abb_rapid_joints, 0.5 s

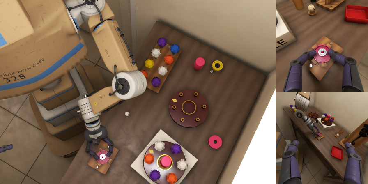R joints 27 63 -4 126 -67 19 147, 361 -210 285, 29 83 -48, 95 -20 23, 126, tips 0 -74 146, 0 74 147. L joints 85 3 -129 104 -44 -61 -101, 439 71 37, 71 -17 -68, -23 -97 0, 32, tips 0 24 146, 0 -24 146. Torso joints 575. Base. Camera 608 156 1422, -24 12 -96, 46 89 0
T_ROB_R: MoveAbsJ [27.3,62.7,-4.1,126.2,-67.2,19.0,146.8], vmax, fine, tool0;
T_ROB_R: g_MoveTo 126.1;
T_ROB_R: Set_thumb [0.0,-74.4,146.1];
T_ROB_R: Set_index [0.0,73.6,146.7];
T_ROB_L: MoveAbsJ [84.7,3.2,-129.2,103.7,-44.0,-61.0,-100.9], vmax, fine, tool0;
T_ROB_L: g_MoveTo 31.9;
T_ROB_L: Set_thumb [0.0,24.4,145.6];
T_ROB_L: Set_index [0.0,-24.1,146.5];
Set_torso [574.5];
Set_base [0.0,0.0,0.0];

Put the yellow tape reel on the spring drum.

T_ROB_L: MoveAbsJ [88.2,12.7,-119.5,111.3,-65.3,-56.6,-85.9], vmax, fine, tool0;
T_ROB_L: g_MoveTo 55.7;
T_ROB_L: Set_thumb [0.0,40.5,145.6];
T_ROB_L: Set_index [0.0,-40.1,146.5];
Set_base [-0.1,0.0,0.0];
